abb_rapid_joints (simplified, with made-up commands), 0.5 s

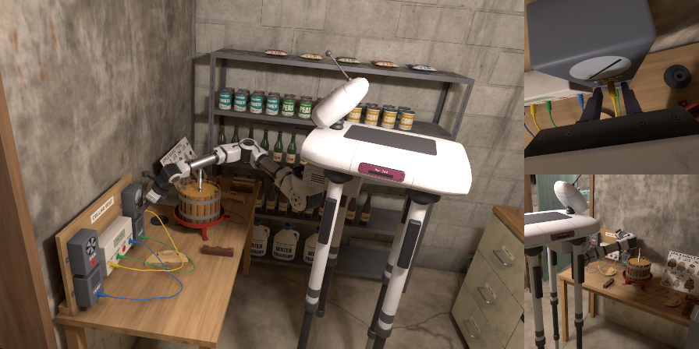R joints 28 104 -99 93 75 -59 -124, 880 204 204, 55 15 -82, 29 -96 1, 34. Torso joints 633. Base. Camera -39 1241 993, 33 -85 -41, -92 -39 9
MoveAbsJ [27.8,104.3,-98.8,93.0,75.1,-59.1,-123.6], v10, fine, tool0;
g_MoveTo 33.6;
Set_torso [633.3];
Set_base [0.0,0.0,0.0];

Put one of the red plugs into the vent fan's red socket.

MoveAbsJ [29.7,105.8,-96.9,95.2,76.5,-60.5,-123.7], v20, fine, tool0;
Set_base [0.1,0.0,0.0];
